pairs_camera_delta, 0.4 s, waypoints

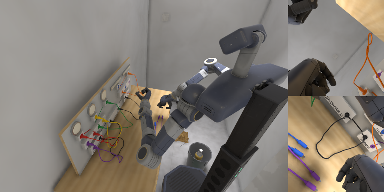R 159 98 1210, 1 72 69, -99 -11 13, 11, tips 17 28 106, 17 66 107, 6 43 74, -10 40 66, -21 39 60. L -32 -40 1147, -60 -61 52, -77 25 -59, 11, tips 17 -28 106, 18 -65 108, 6 -44 74, -10 -40 66, -22 -39 60. Base. Camera 878, 2 -80 -59

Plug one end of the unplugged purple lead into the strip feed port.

R: position x=-8 y=+28 z=+14 rotation rx=+0.2 ry=-0.2 rz=+0.3 grip=+1 thumb thumb_x=+0 thumb_y=+0 thumb_z=+0 index index_x=+0 index_y=+0 index_z=+0 middle middle_x=+0 middle_y=+0 middle_z=+0 ring ring_x=+0 ring_y=+0 ring_z=-1 little little_x=+0 little_y=+0 little_z=+0 | L: position x=-31 y=+23 z=-40 rotation rx=+4.5 ry=+10.5 rz=+1.0 grip=-1 thumb thumb_x=+0 thumb_y=+0 thumb_z=+1 index index_x=+0 index_y=-1 index_z=+0 middle middle_x=+0 middle_y=+0 middle_z=+1 ring ring_x=+0 ring_y=+0 ring_z=+0 little little_x=+0 little_y=+0 little_z=+0 | base forward=+0 left=+0 turn_left=+0.0
